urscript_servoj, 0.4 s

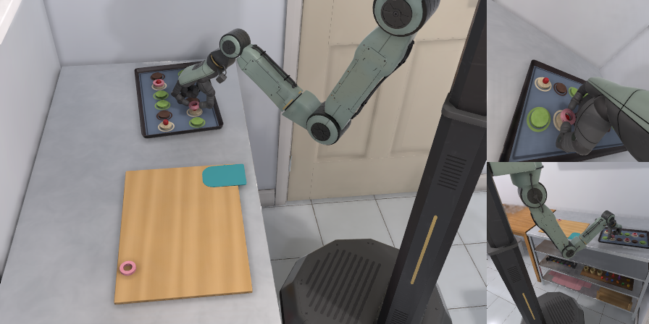R joints 6 15 107 11 -85 -16, 647 3 824, 2 0 -100, 97 22 2, 17, tips 22 30 128, 23 80 131, 8 52 85, -13 49 76. Torso joints 571. Base. Camera -112 1126 1796, 35 -66 -67, -89 -46 0
servoj([0.0994, 0.2544, 1.8760, 0.1989, -1.4897, -0.2747])
rq_move(217)
set_thumb([0.022, 0.030, 0.128])
set_index([0.023, 0.080, 0.131])
set_middle([0.008, 0.052, 0.085])
set_ring([-0.013, 0.049, 0.076])
set_torso([0.571])
set_base([0.000, 0.000, 0.0000])

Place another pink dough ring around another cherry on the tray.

servoj([0.1001, 0.2399, 1.8537, 0.1999, -1.4540, -0.2827])
rq_move(221)
set_thumb([0.022, 0.030, 0.129])
set_index([0.023, 0.079, 0.130])
set_middle([0.008, 0.052, 0.084])
set_base([0.000, 0.000, -0.0004])
